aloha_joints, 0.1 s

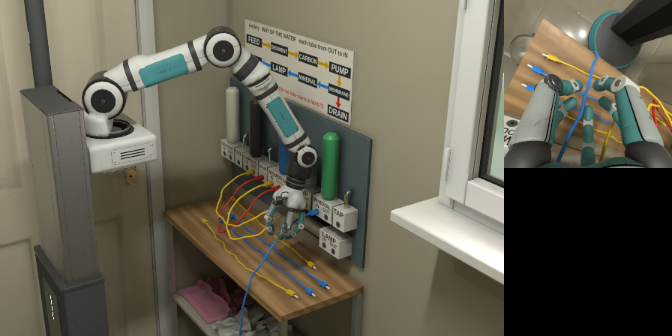R joints 27 62 87 -10 49 -88, 486 -249 963, -33 2 -94, 34 93 -10, 38, tips 0 -27 146, 26 -9 147, 16 22 147, -16 22 147, -26 -8 146. Torso joints 935. Base. Camera -578 -1834 1956, 48 79 -38, 85 -52 -1
[0.464, 1.089, 1.525, -0.174, 0.847, -1.529, 0.24, 0.000, -0.027, 0.146, 0.026, -0.009, 0.147, 0.016, 0.022, 0.147, -0.016, 0.022, 0.147, -0.026, -0.008, 0.146, 0.935, 0.000, 0.000, 0.000]

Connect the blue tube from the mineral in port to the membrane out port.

[0.467, 1.133, 1.495, -0.166, 0.836, -1.510, 0.24, 0.000, -0.026, 0.146, 0.026, -0.009, 0.147, 0.016, 0.022, 0.147, -0.016, 0.022, 0.146, -0.026, -0.008, 0.147, 0.935, 0.000, 0.000, 0.000]
